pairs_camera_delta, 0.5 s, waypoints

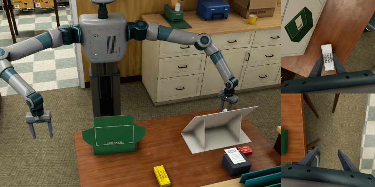R -570 247 1705, -2 82 57, -99 6 -13, 84. L 604 140 2112, -2 82 58, -77 -38 51, 39. Base. Camera 1339, 2 -82 -58

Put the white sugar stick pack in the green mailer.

R: position x=+0 y=+0 z=+0 | L: position x=-23 y=-69 z=-55 rotation rx=+0.1 ry=-0.7 rz=-0.7 grip=-10 | base forward=+0 left=+0 turn_left=+0.0
